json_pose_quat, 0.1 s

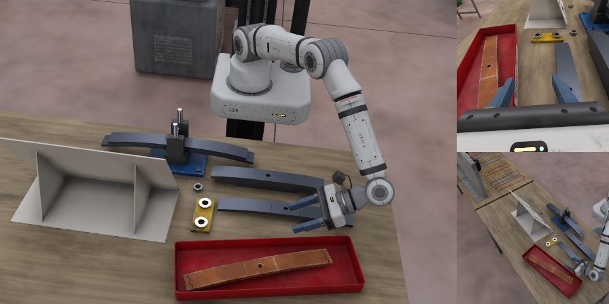R 664 163 70, 12 -88 -46, -99 -13 -1, 66. Base. Camera 1531 17 1059, -74 -4 -67, -10 99 6
{"arm": {"position": [0.664, 0.163, 0.070], "rotation": [0.339, 0.642, -0.565, 0.393], "gripper": 0.066}, "base": [0.000, 0.000, 0.000]}

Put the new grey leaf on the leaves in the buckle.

{"arm": {"position": [0.615, 0.180, 0.064], "rotation": [0.374, 0.604, -0.587, 0.387]}}
